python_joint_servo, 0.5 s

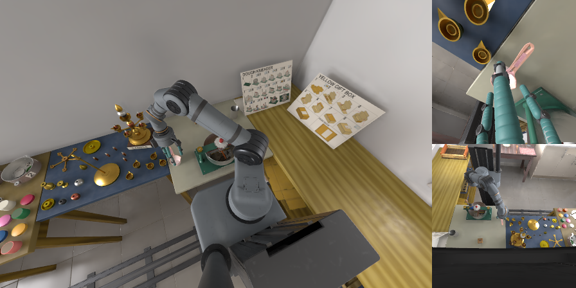R joints 26 -69 58 82 -4 59 -62, 451 227 60, -24 0 -97, 96 -17 -24, 78. Torso joints 803. Base. Head -22 58. Camera 4 143 823, 49 -20 -85, -37 -93 0
arm.servo_j([0.461, -1.204, 1.011, 1.436, -0.065, 1.038, -1.084])
arm.gripper.move(0.078)
torso.move(0.803)
base.move(0.000, 0.000, 0.000)
head.move(-0.383, 1.011)

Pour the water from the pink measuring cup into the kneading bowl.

arm.servo_j([0.421, -1.142, 0.815, 1.394, -0.195, 1.331, -1.143])
torso.move(0.802)
head.move(-0.381, 1.008)
